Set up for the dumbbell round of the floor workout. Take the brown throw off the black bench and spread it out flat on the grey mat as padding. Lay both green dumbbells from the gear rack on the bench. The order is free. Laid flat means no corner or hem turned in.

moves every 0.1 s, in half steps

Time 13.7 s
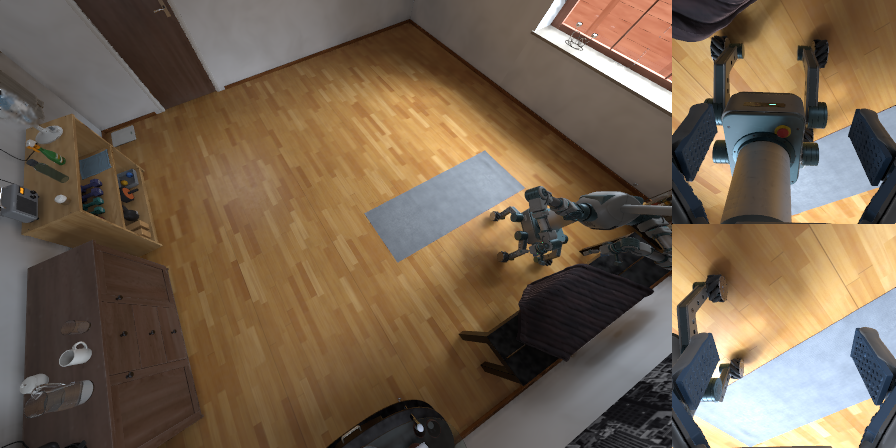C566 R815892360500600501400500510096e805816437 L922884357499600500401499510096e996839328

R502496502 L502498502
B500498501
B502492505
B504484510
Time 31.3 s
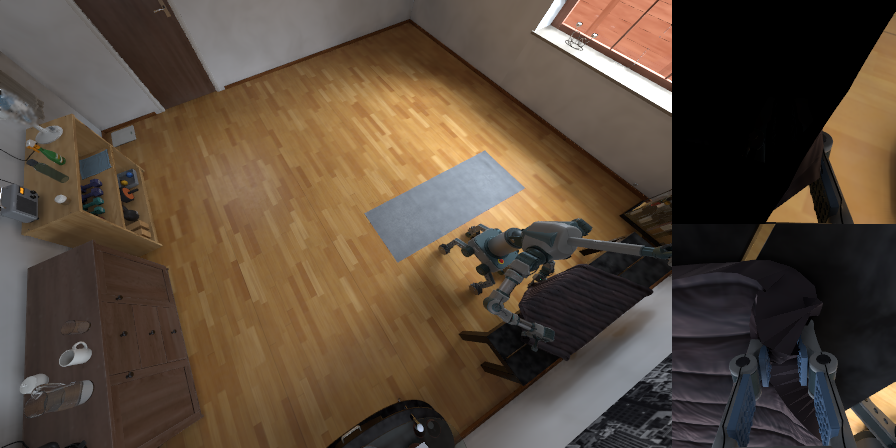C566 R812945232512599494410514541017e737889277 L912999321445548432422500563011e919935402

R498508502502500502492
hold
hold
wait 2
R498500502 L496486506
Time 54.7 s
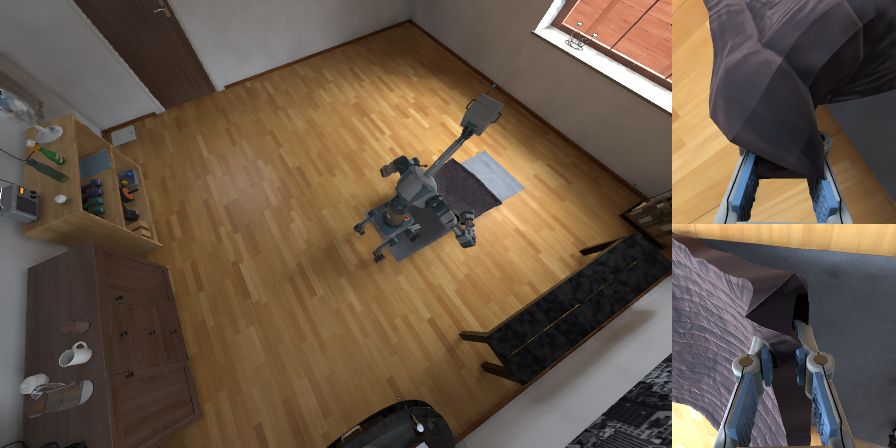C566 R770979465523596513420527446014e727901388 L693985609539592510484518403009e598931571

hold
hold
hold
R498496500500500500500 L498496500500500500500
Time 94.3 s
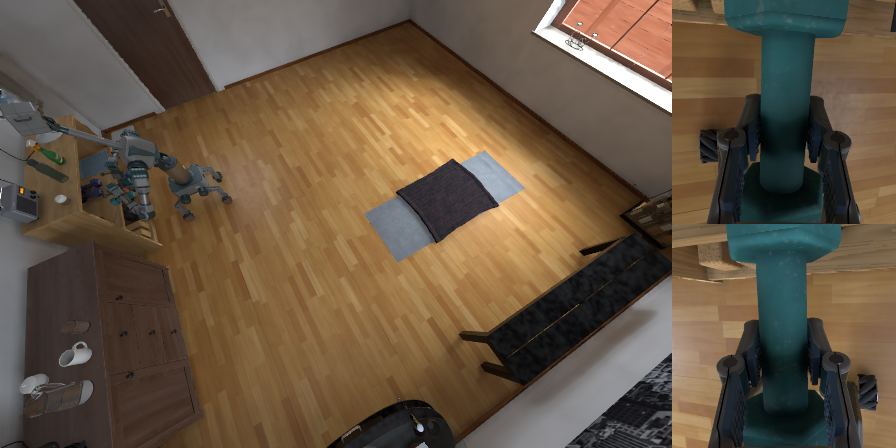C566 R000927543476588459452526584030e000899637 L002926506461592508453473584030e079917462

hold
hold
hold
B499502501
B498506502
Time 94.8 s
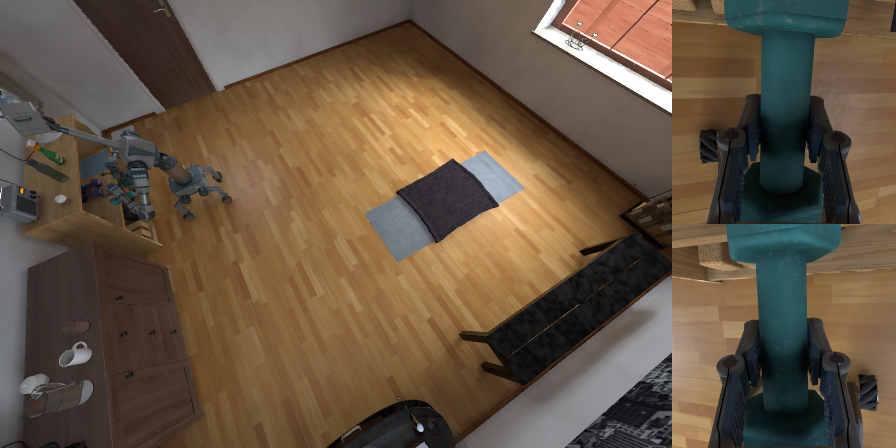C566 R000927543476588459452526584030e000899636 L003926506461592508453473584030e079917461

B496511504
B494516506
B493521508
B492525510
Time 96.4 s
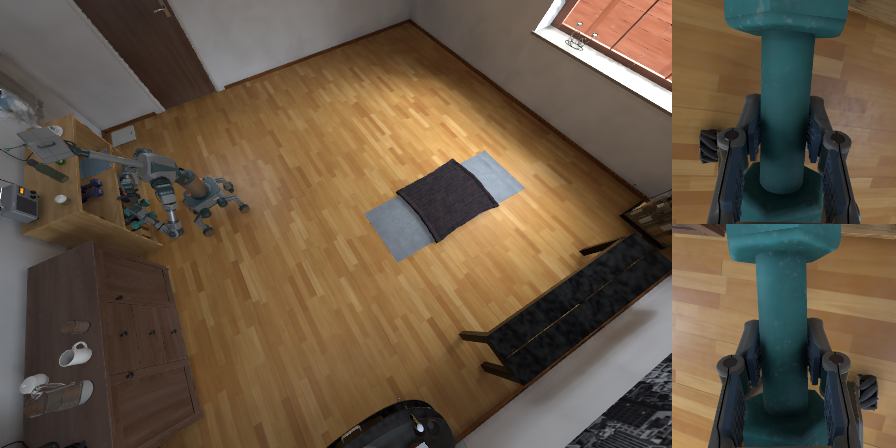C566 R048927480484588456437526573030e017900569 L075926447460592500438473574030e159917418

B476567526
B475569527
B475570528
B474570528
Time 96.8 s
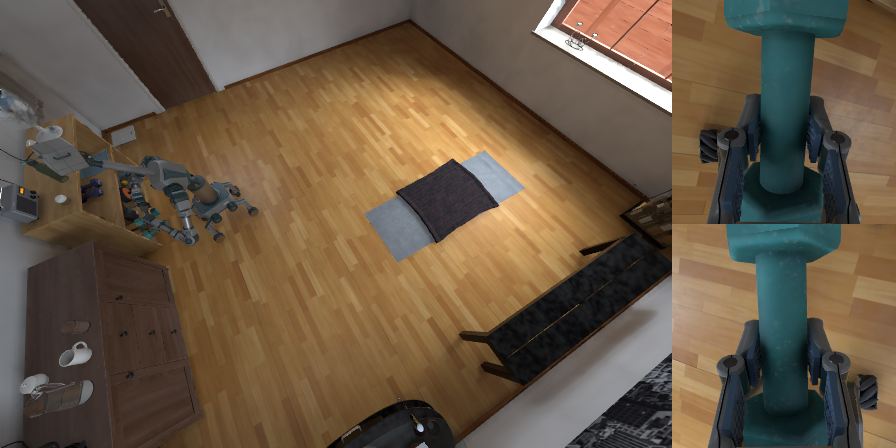C566 R080927456488588454431526568030e042900542 L111926426460592497433473569030e196917403

B474571528
B474571528
B474571528
B474571528
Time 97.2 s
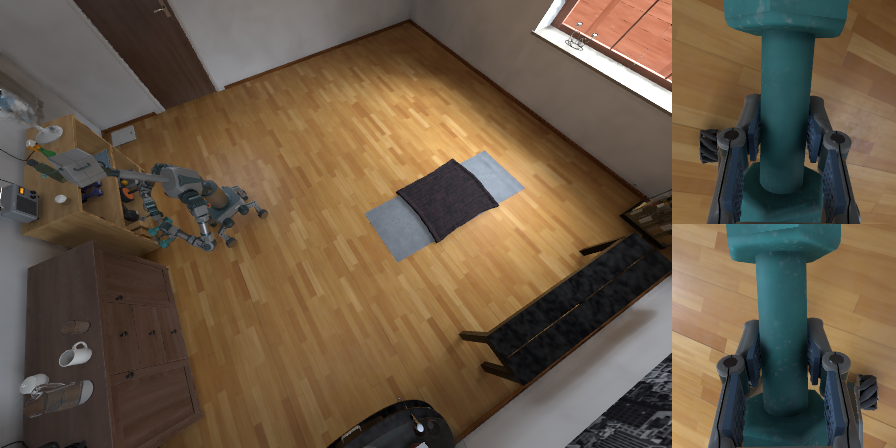C566 R117927434492588454426526562030e071899517 L149926407460592494427473563030e236917391

B474570528
B475569528
B475568527
B476567526
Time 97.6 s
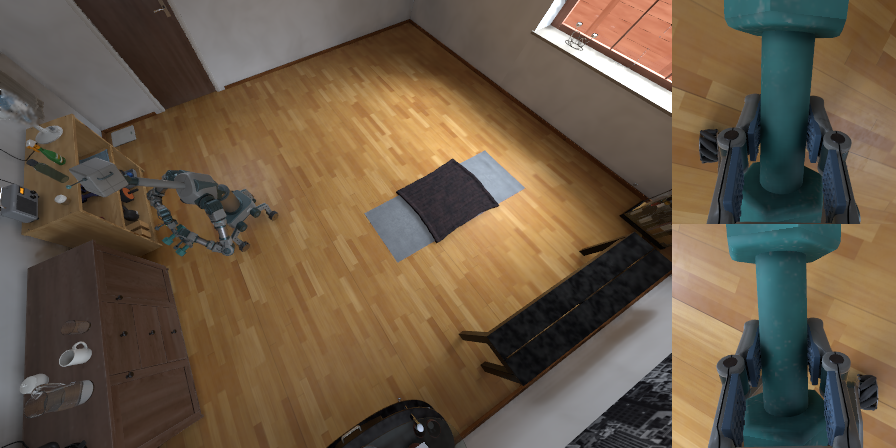C566 R154927416496588453421526556030e101899495 L188926391461592490422473556030e276917383

B476565525
B477562525
B478560524
B480557523
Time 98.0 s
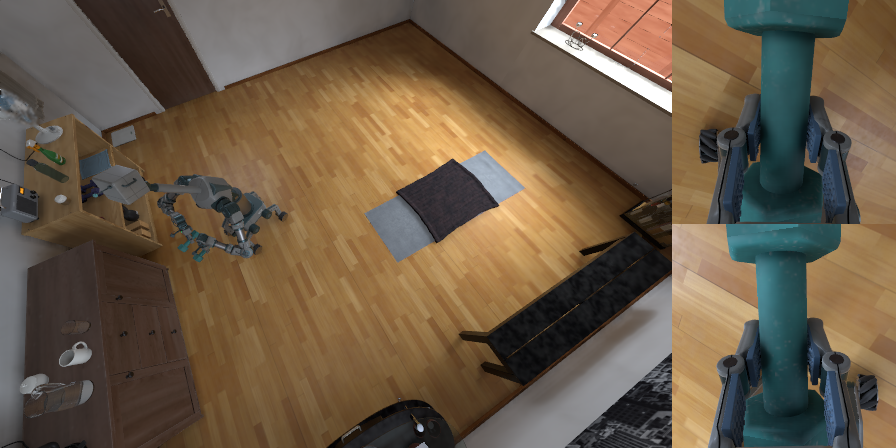C566 R188927402499588453417526550030e130900477 L225926380462591488418472550030e313917379

B481555522
B482551520
B483548519
B484544518
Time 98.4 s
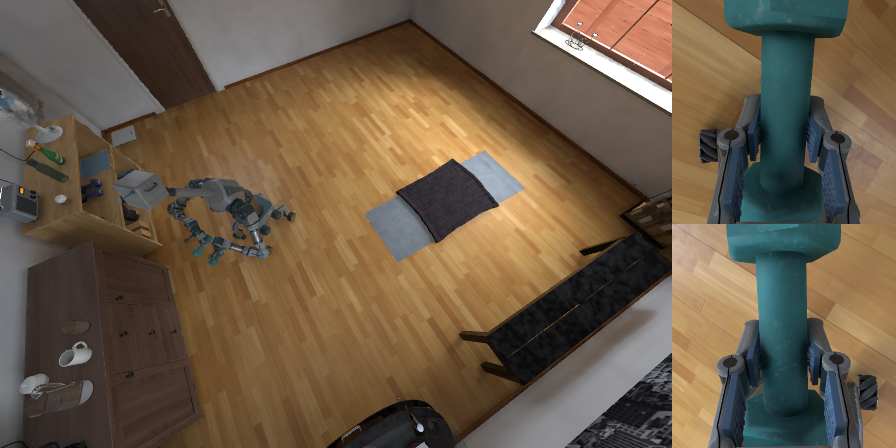C566 R218927392502588453414525545030e155899464 L255926373462591485415472545030e343917377

B485541516
B487537514
B489533513
B491528511
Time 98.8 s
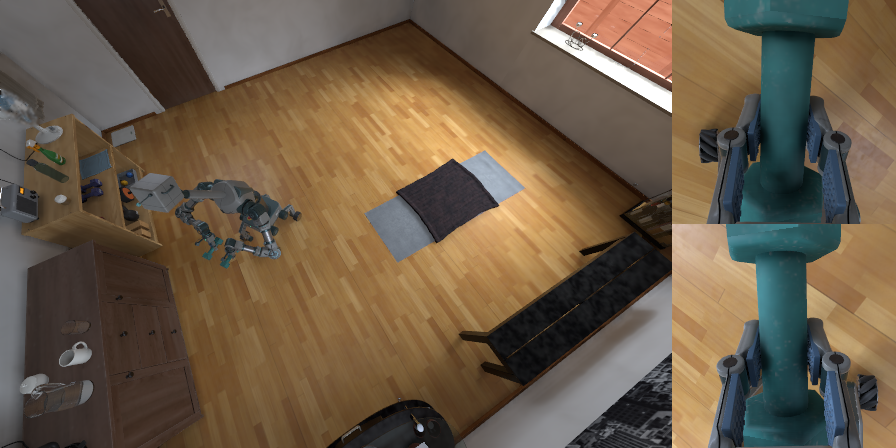C566 R239927387504588453412525541030e173899455 L278926369463591484413472541030e365917377

B492523509
B493519508
B495515506
B497510504
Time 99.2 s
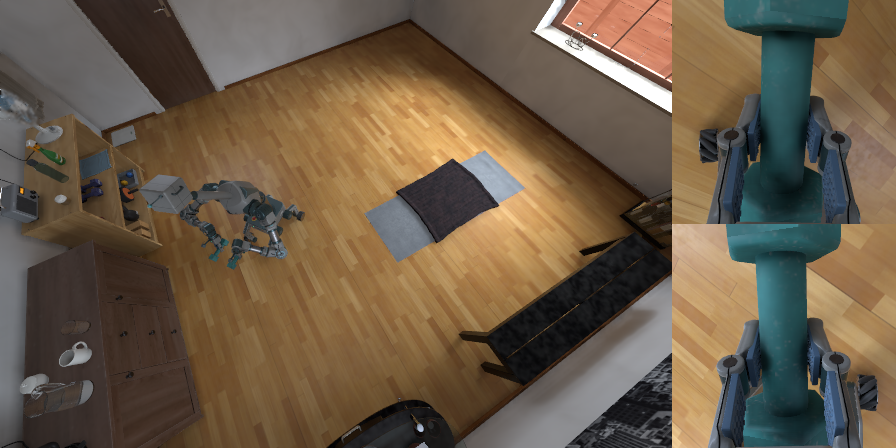C566 R251927384505588453411526539030e183899451 L290926367464592483412473539030e377917377

B498505502
B500503502
B503507505
B506515510
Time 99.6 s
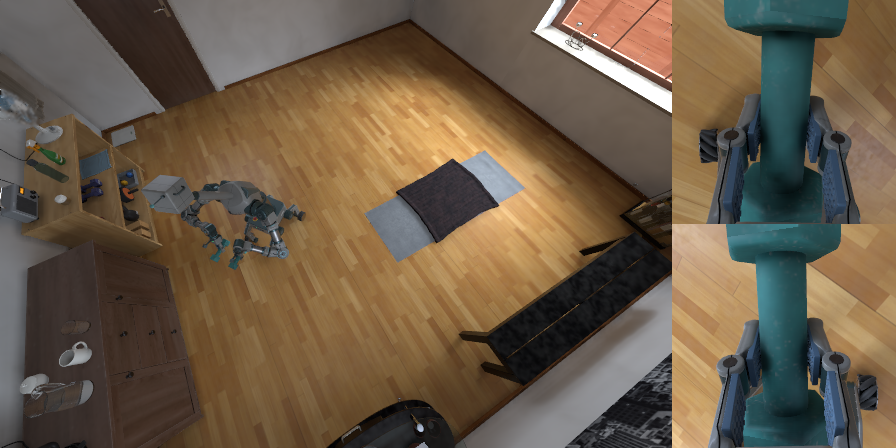C566 R253927383506588453411526538030e185899449 L292925366464592482412473539030e380917377

B509524515
B512532521
B514539526
B516546530
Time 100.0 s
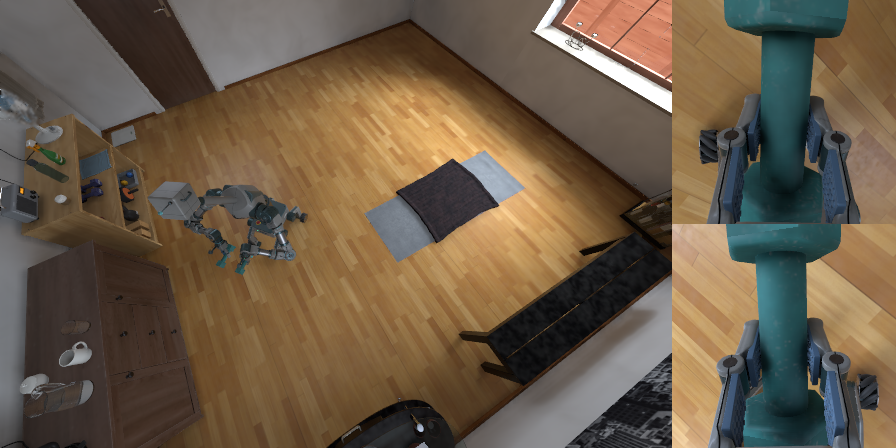C566 R269927369509588454409526532030e198900431 L309926355465592480410473533030e398917372

B518551534
B520555538
B521559541
B522563543
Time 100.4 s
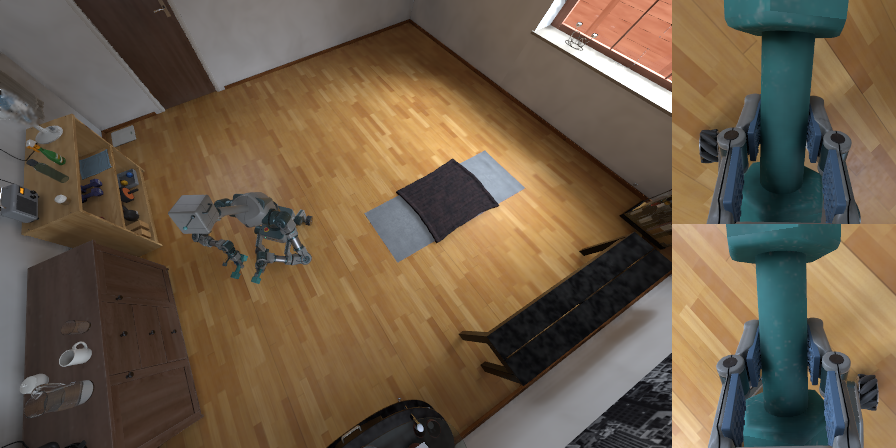C566 R302927348514588455406526522030e224900401 L343926338468592476407473523030e428917364

B523566545
L504484504498500502500 B524567546
B524567546
B523567545
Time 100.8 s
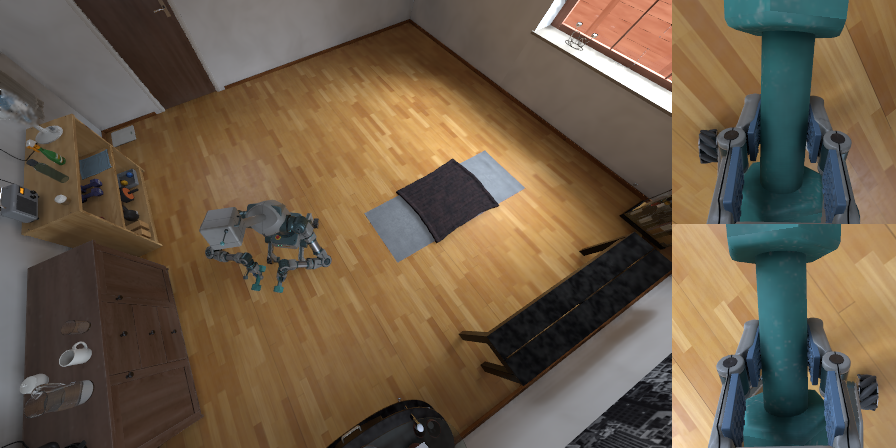C566 R343927326520588457404526509030e259900369 L386926322470591472404472510030e466917360

B522565544
B521562542
B520558540
B519553537
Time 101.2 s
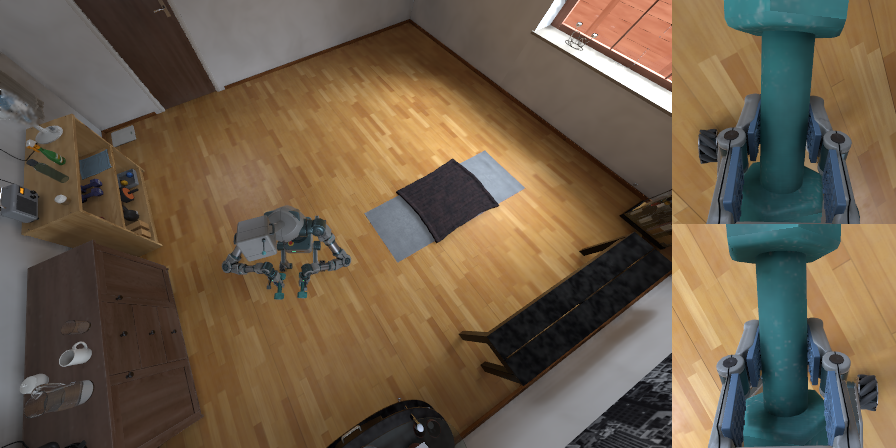C566 R385927312525588460403526497030e295899343 L427926314474591469404472498030e502917361

B518548533
B515542529
B513535524
B510527519
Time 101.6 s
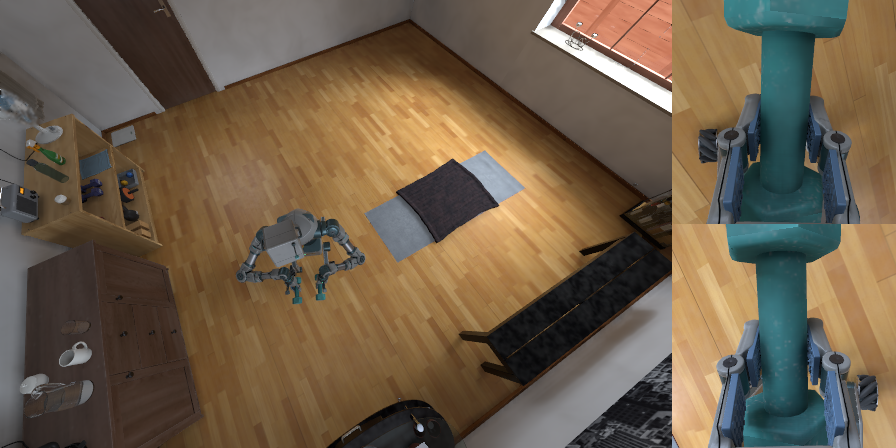C566 R415927305528588463404525488030e322899328 L457926310477591467405472489030e527917364

B508519514
B504511508
hold
hold
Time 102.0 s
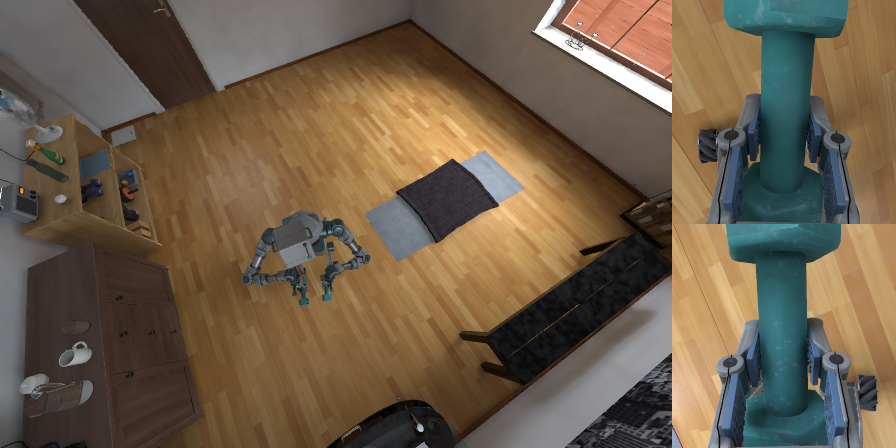C566 R424927304529588463404525486030e330899325 L466926310478591466405472487030e534917365

hold
hold
hold
L502484506
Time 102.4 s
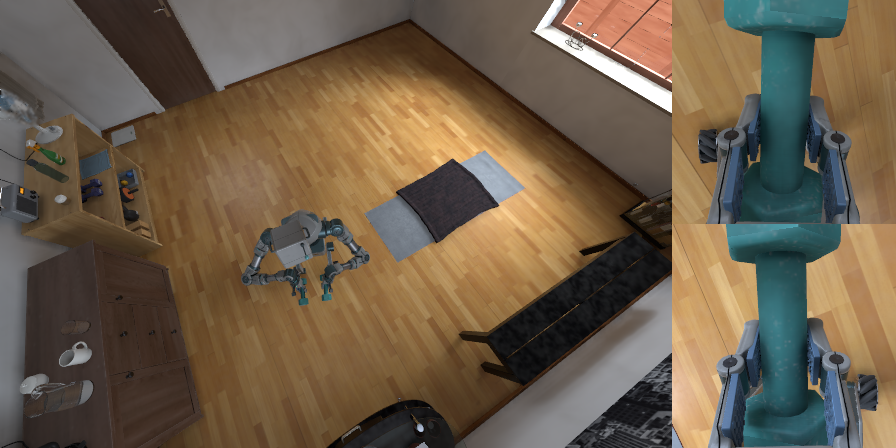C566 R423927304529588463404526486030e330899324 L465926310478591466405472487030e534917366

hold
hold
hold
hold
B501502500
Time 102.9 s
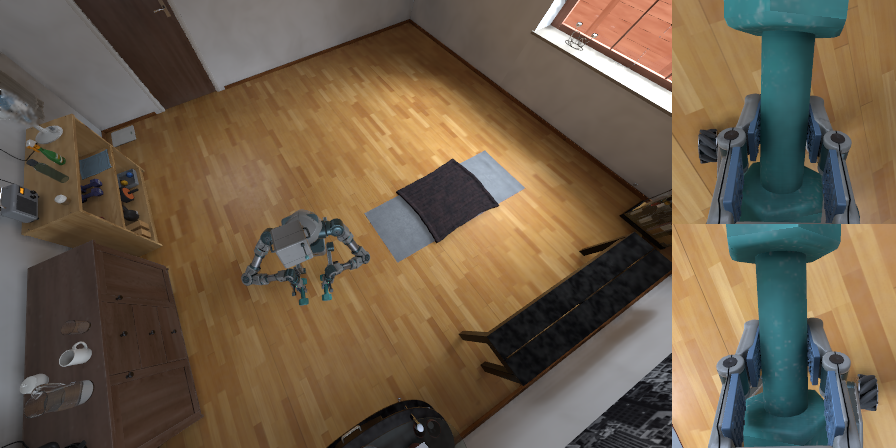C566 R423927304529588463404526486030e330899324 L465926310478591466405472487030e534917366

B504505501
B507508502
B509511503
B511515503
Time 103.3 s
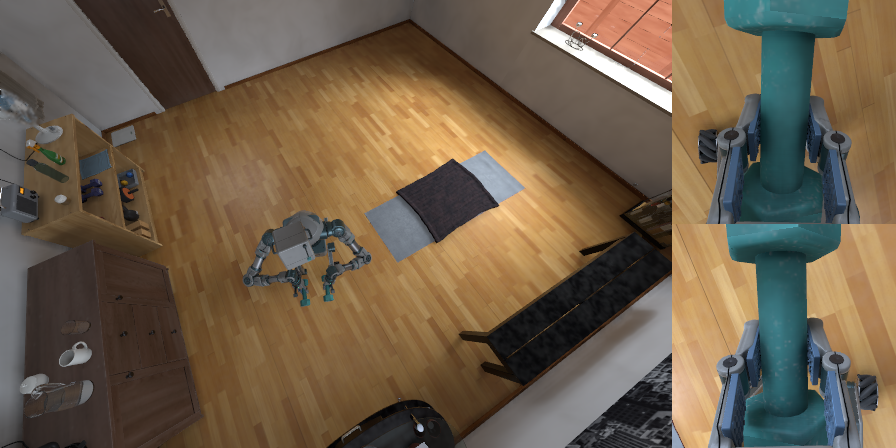C566 R427927302530588463405526485030e334900322 L469926308478592466405472486030e538917364

B513518503
B515520504
B517523505
B520526506
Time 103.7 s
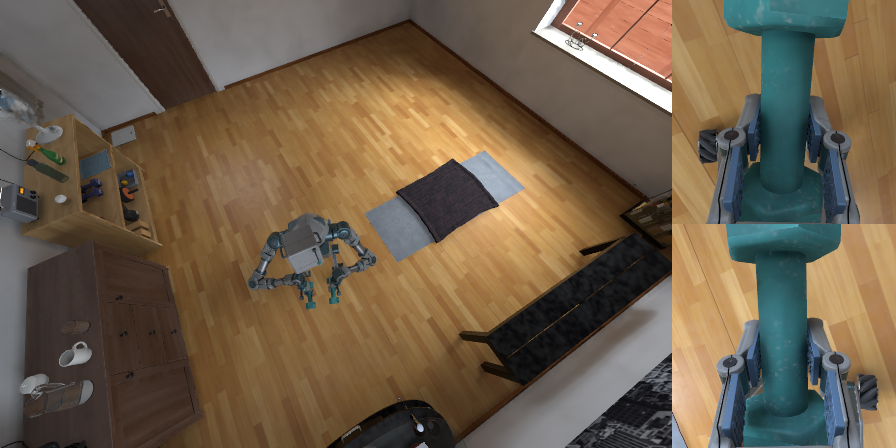C566 R438927297530588464405526484030e345900316 L480926304479591466405472485030e548917361

B522529506
B524532507
L502484506 B526534507
B528537508
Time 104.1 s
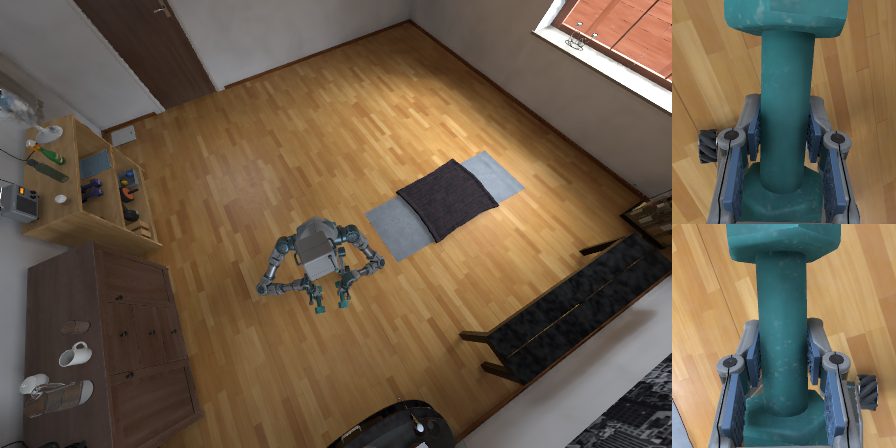C566 R455927289531588464405526482030e362900306 L497926297479591465405472483030e564917355

B530539509
B531542509
B533544509
B535546509
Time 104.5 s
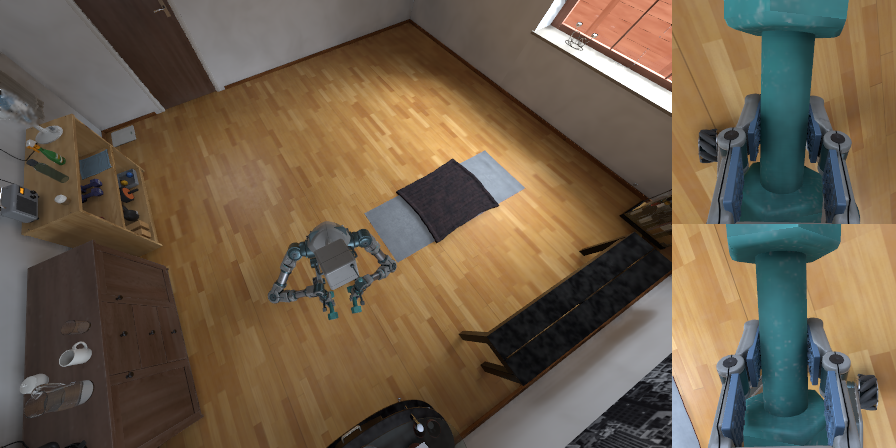C566 R478927279532588465406526479030e385900293 L520926288480591465406472481030e586917348

B536548510
B537550511
B539552511
B541554512
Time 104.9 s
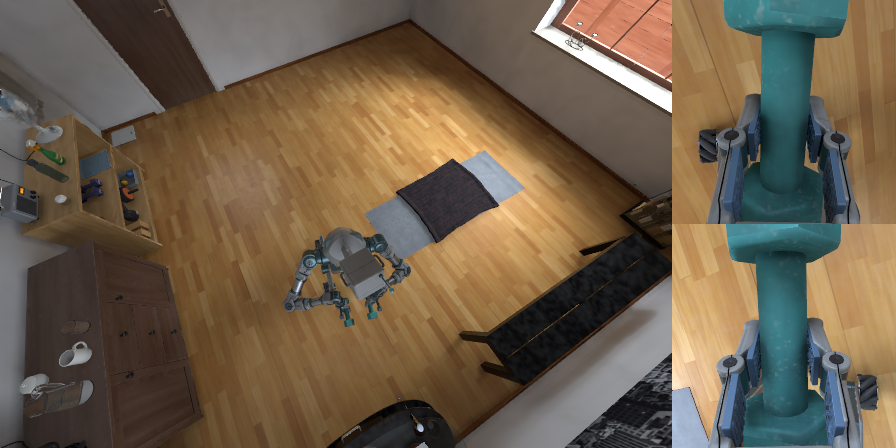C566 R506927268533588466406526476030e412900279 L547926278482591464406472478030e611917340

B541555512
B542556512
B543558512
B544559512
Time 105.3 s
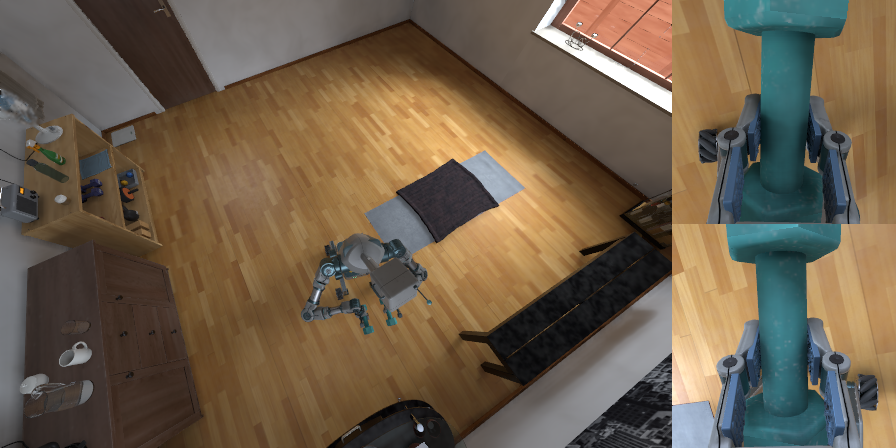C566 R539927256534588467407526473030e444899264 L579926268483591463407472474030e641917332

B545560513
B545560513
B545561513
B546561513
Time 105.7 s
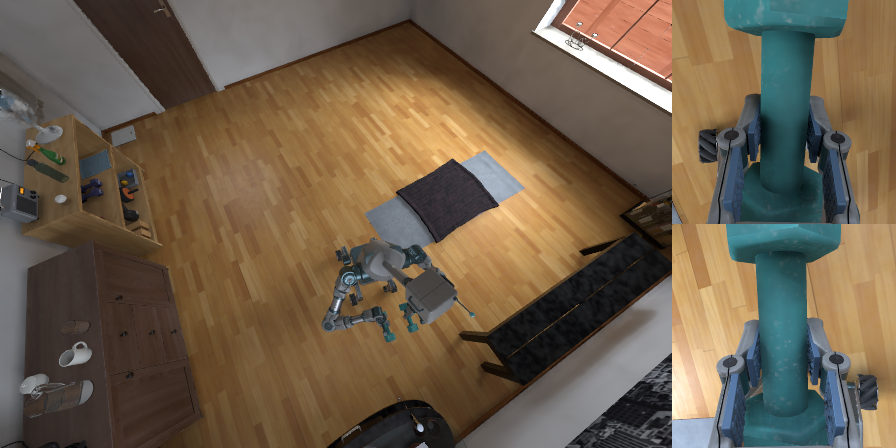C566 R574927245535588469408526470030e479900250 L614926259484591463408472471030e673917325

B546562513
B546562513
R498484506 B546562513
B546561513
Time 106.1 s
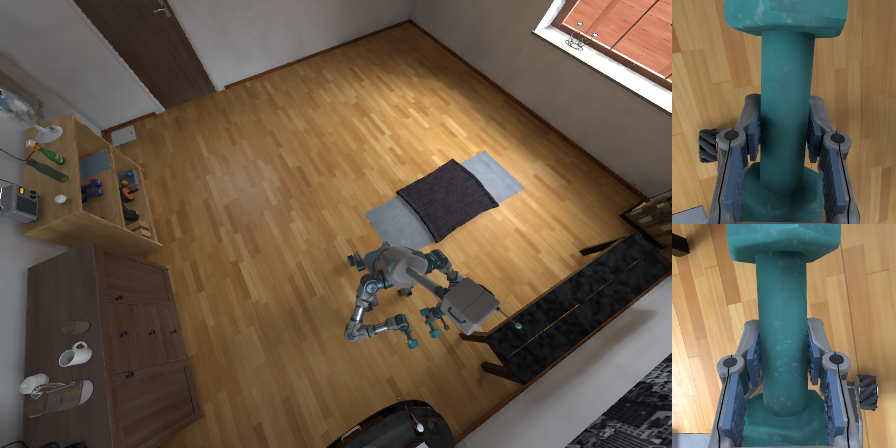C566 R610927235536588470410526466030e515900236 L649926250486591462410472467030e706917319

B546561513
B545561513
B545560513
B544559513
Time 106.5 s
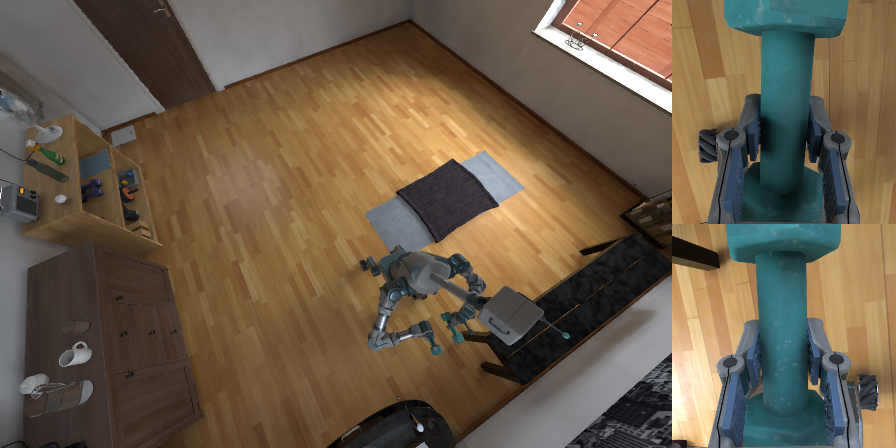C566 R646927227537588472411526462030e551900224 L685926244487591462411472464030e738917314

B544558512
B543557512
B542555512
B540554512
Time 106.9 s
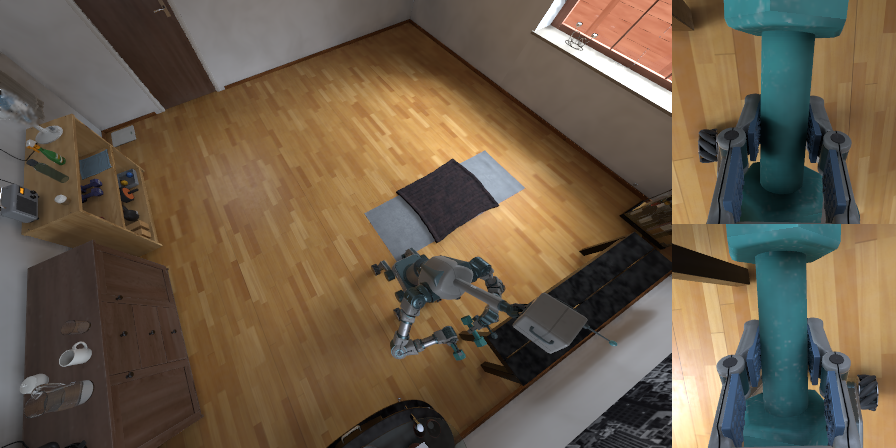C566 R680927220538588473412526459030e585900214 L719926238488591461412472460030e769917311

B539553511
B538551511
B537549510
B535547510
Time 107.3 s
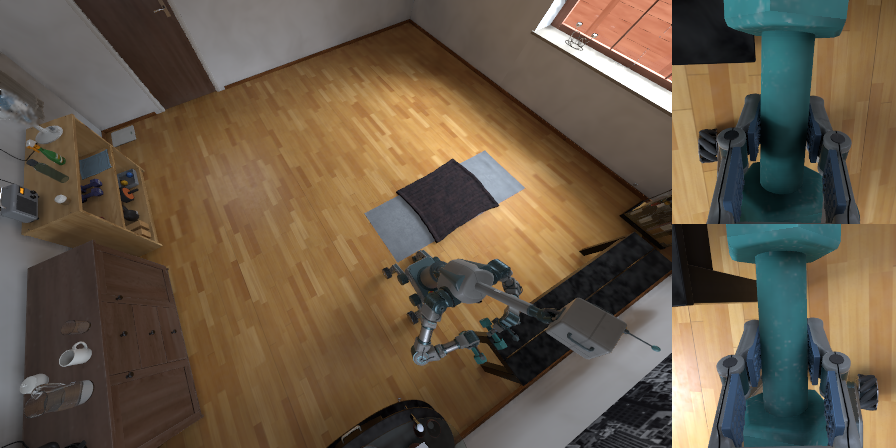C566 R711927216539588474414526456030e616900206 L749926235490591461414472458030e797917309

B534545510
B532543509
B530540508
B528538508
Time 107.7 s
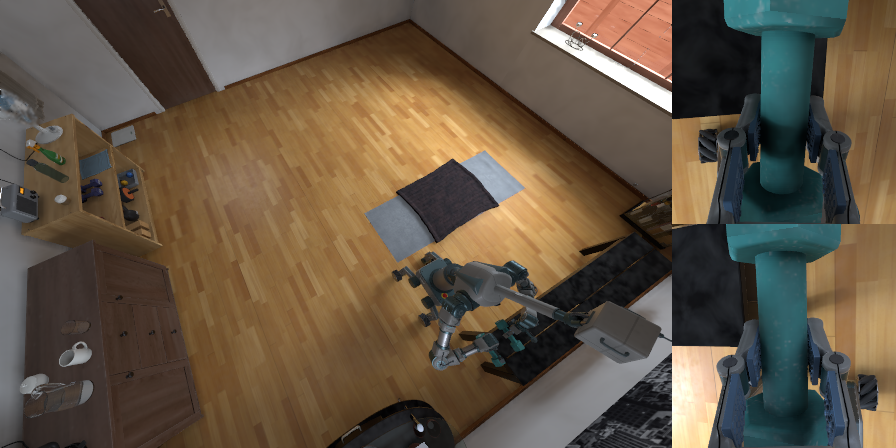C566 R737927212540588475415526454030e643900200 L774926233491591461415472455030e821917308

B527535508
B525533507
B523530506
B521527506
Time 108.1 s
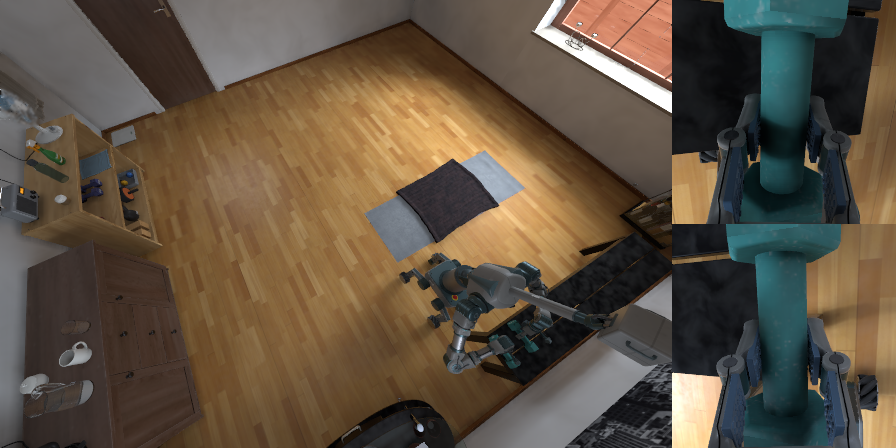C566 R757927210540588476416526452030e663900196 L794926231491591460416472454030e839917308

B518524506
B516521505
B514519504
B512516503
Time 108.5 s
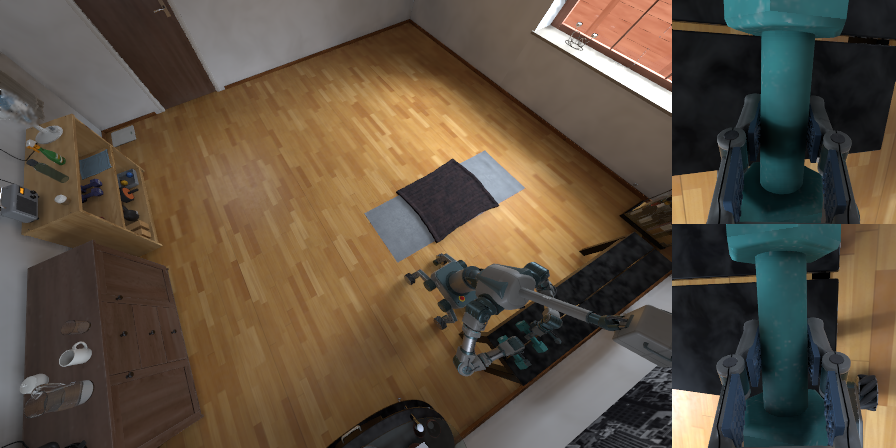C566 R771927209541588477417526451030e677899194 L807926231492591460417472452030e851917308

B509512502
B507509502
B505506502
B503503501
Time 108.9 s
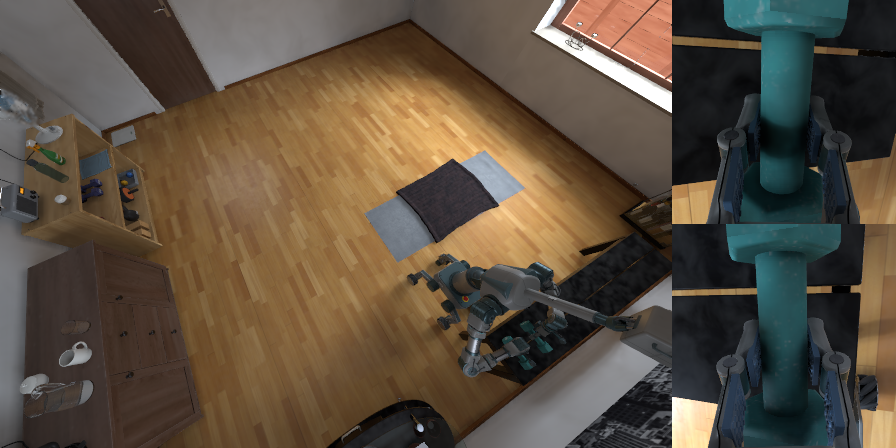C566 R777927209541588477417526450030e683899193 L813926231492591460417472452030e856917308

hold
hold
hold
hold
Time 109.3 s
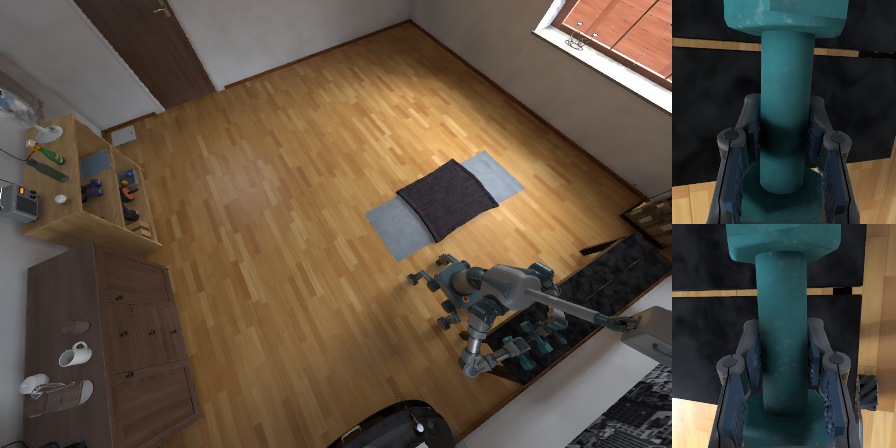C566 R777927209541588477417526450030e683900193 L813926230493591460417472452030e856917308

R498486504 L500484504
R510490501 L512490503
R526498500 L530498500
R550510498498502498500 L556512496498502498500
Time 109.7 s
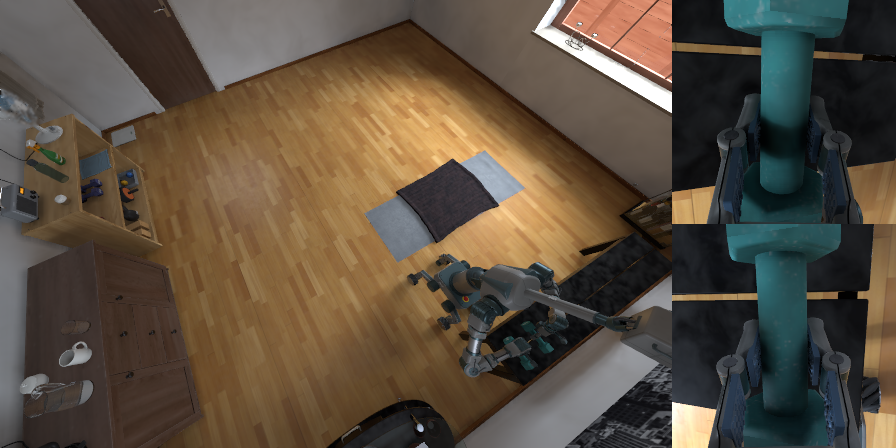C566 R780929208541588477417526450030e686901193 L816927230492591460417472452030e858916311

R568520497 L572522495
R570528497498502498500 L574528495
R558530498 L564530495
R534528500498502498500e529516510 L540528499498500496500
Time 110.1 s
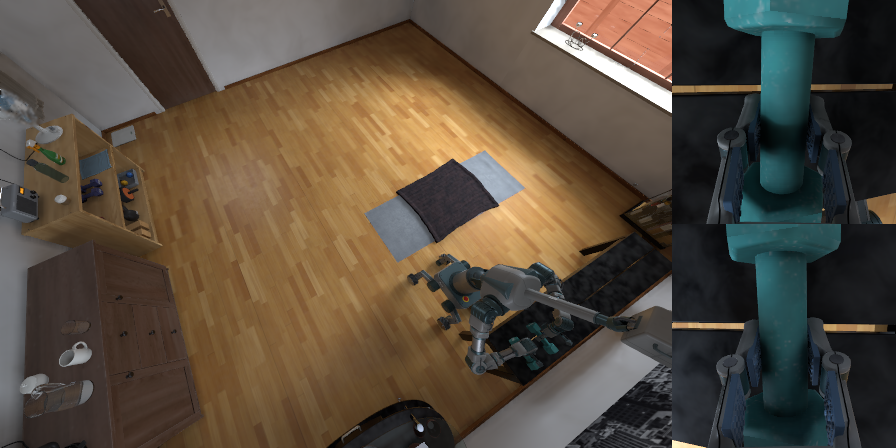C566 R795938207540588476416525452030e698906196 L831937228492591460416472453030e862914321

R514524501e511512509 L518524503
R500516502e501508508 L502516504500500498500
R496506504e496504506 L498506504
R494498504e498502502 L498498504
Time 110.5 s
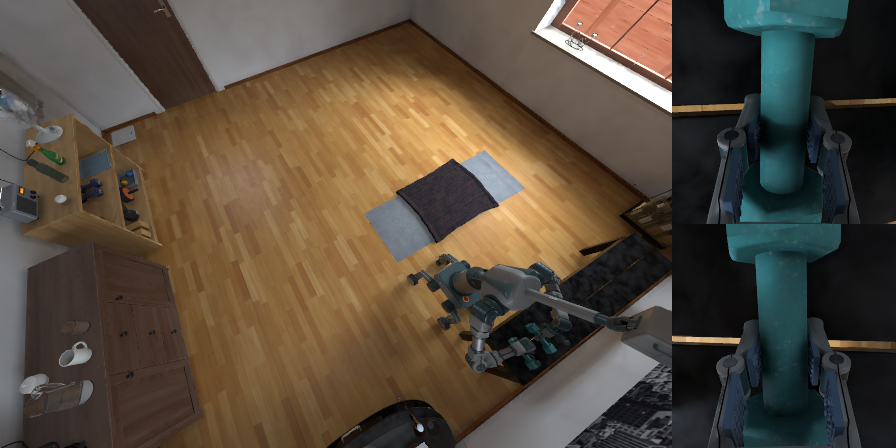C566 R797946207540588476416525452031e699908197 L834944228493592461416473453030e861914323

R494496504e500502502 L498492504
Re500502502 L498492504
hold
hold
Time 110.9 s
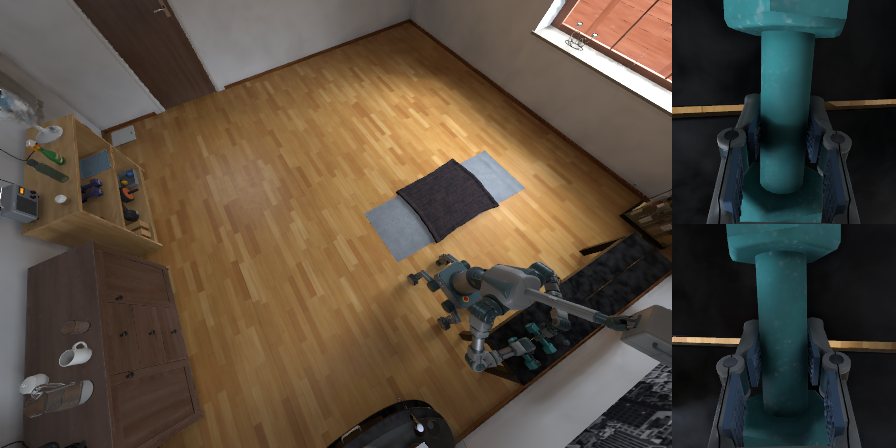C566 R797946207541588476416526452030e699908198 L834944228493592460416473453030e861914323

R496486502 L498484504
hold
hold
hold
R496484502498500498500 L498482504
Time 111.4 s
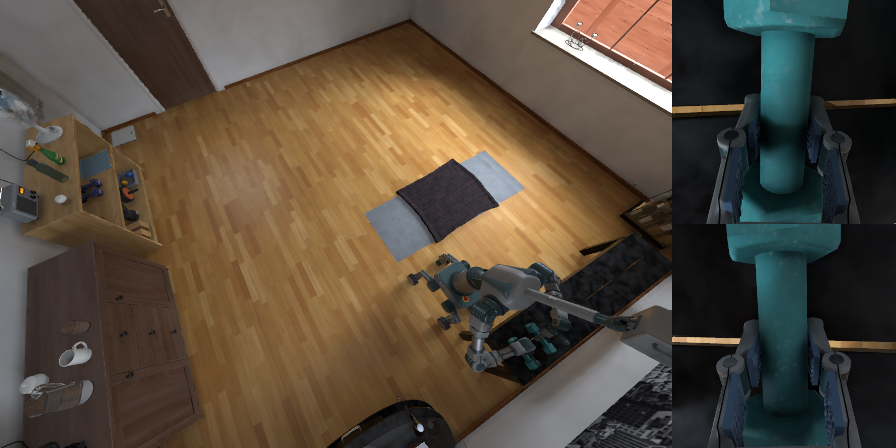C566 R797946207541588476416526452030e699909198 L834944228493592461416473453030e861914324

hold
hold
hold
L498482504
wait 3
R494484502
R498494502500500500532 L498494500498500498532
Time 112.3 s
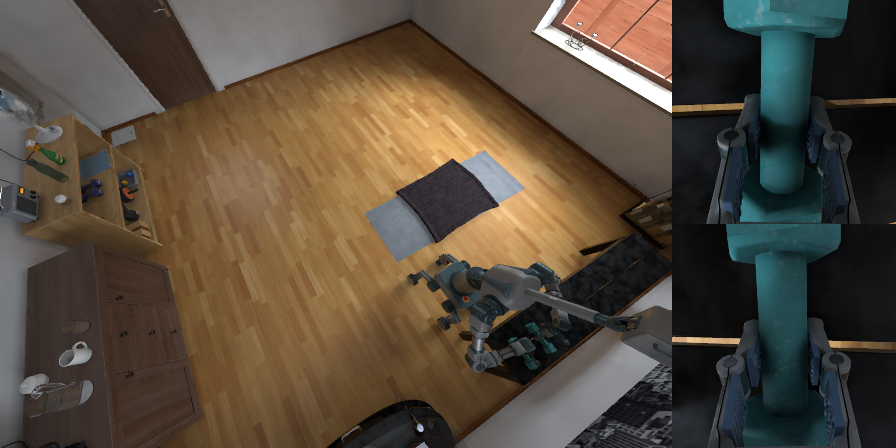C566 R797946207541588476416526452030e699909198 L834944228493592461416473453030e861914324

R498494502
hold
L498504504
hold
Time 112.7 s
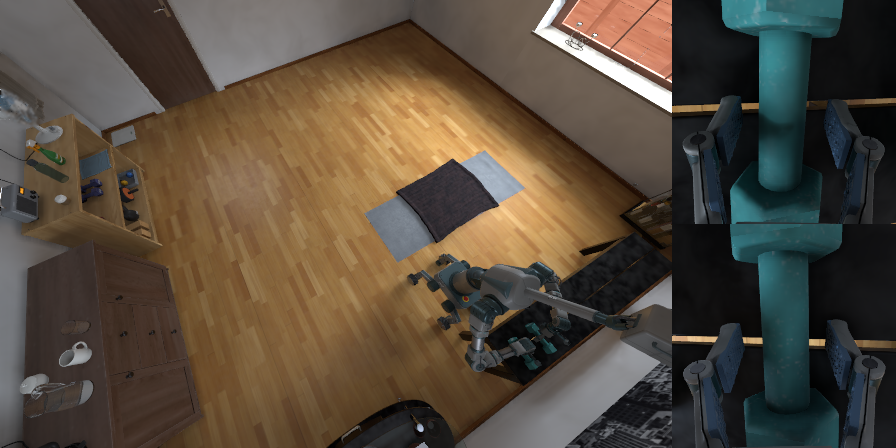C566 R797945207541588476416526452063e699908198 L834944228493591460416473453063e861914324

hold
R496490502 L498490502
R492480505 L500478504
R490456507 L503452508500500500500
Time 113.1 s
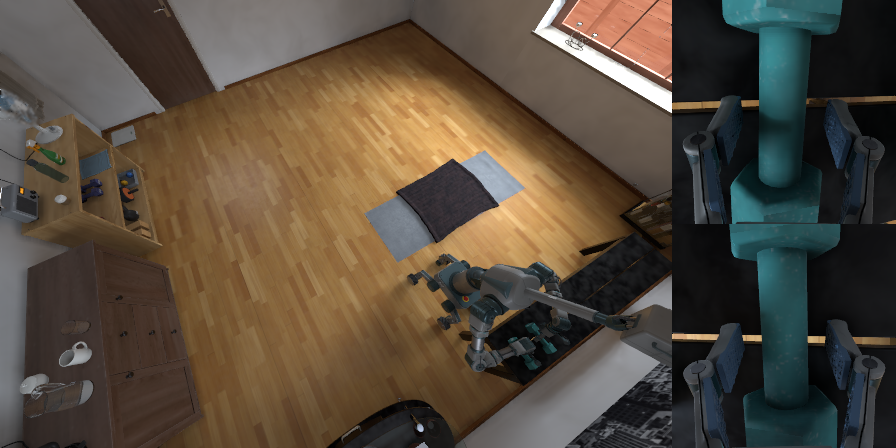C566 R796944207541588476416526452063e699908197 L834943229493591460416473453063e861914324

R488426507 L503420510
R492402505498498500509e520464474 L500398504500500500509
R502392500e534456469 L498392496
R510402495500500500511e538458475 L497404490502500500512
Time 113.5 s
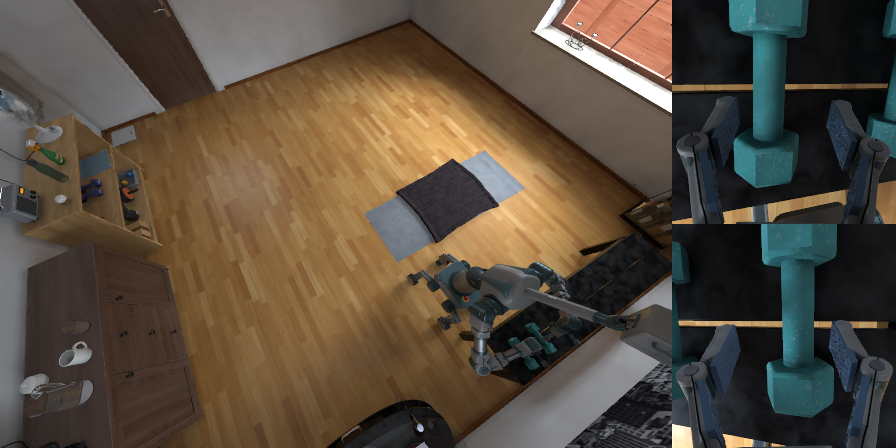C566 R795926208541588475416525452072e703902193 L834924230493591460416473453072e865909318

R510426495 L497428490e515474453
R506452498 L497454492500500500500e514474473
L498478496e509486487
R498492500
